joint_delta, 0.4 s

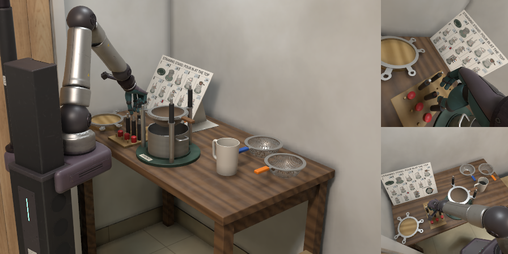R joints -32 30 -15 106 10 9 0, 563 182 135, 0 0 -100, 98 20 0, 24, tips 15 28 124, 24 66 125, 6 66 126, -10 40 66, -21 39 60. Torso joints 609. Base. Camera -1103 -1334 937, 75 55 -36, 59 -81 1

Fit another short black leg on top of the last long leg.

R500504505503500491498501t500500500m500501500r500500500l500500500 B500500500
